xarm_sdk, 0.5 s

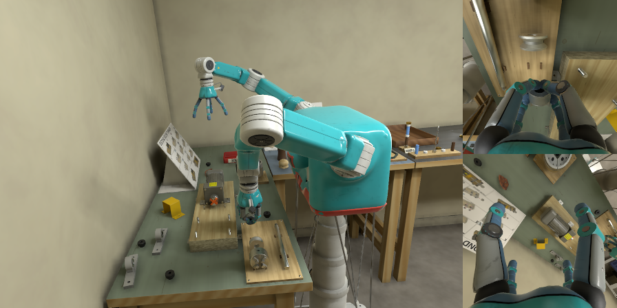R 466 -280 373, 0 0 -100, 0 100 0, 126, tips 0 -73 123, 72 0 123, 0 72 123, -72 0 123. L 328 155 81, 1 -10 -99, 68 73 -7, 25, tips 0 8 123, 7 0 123, 0 -30 126, -29 0 126. Base. Camera 348 1019 634, 3 -94 -33, -100 0 -8
right.set_servo_cartesian([466.3, -279.9, 372.8, 180.0, -0.1, -179.9])
right.set_gripper_position(850)
right.move_thumb(0.0, -72.6, 123.2)
right.move_index(72.4, 0.0, 123.3)
right.move_middle(0.0, 72.4, 123.3)
right.move_ring(-72.4, 0.0, 123.3)
left.set_servo_cartesian([327.9, 155.0, 80.9, -176.2, 4.7, 137.4])
left.set_gripper_position(169)
left.move_thumb(0.0, 8.5, 123.1)
left.move_index(6.8, 0.0, 123.2)
left.move_middle(0.0, -29.9, 126.4)
left.move_ring(-29.5, 0.0, 126.4)
base.move(0.0, 0.0, 0.0)

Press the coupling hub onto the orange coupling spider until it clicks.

right.set_servo_cartesian([466.7, -280.1, 372.5, 180.0, -0.1, -179.9])
right.move_middle(0.0, 72.3, 123.3)
right.move_ring(-72.3, 0.0, 123.3)
left.set_servo_cartesian([424.1, 70.5, 105.9, -175.8, 4.2, 142.7])
left.set_gripper_position(66)
left.move_thumb(0.0, 7.0, 121.8)
left.move_index(-2.5, 0.0, 118.2)
left.move_middle(0.0, -13.1, 121.2)
left.move_ring(-13.2, 0.0, 122.0)
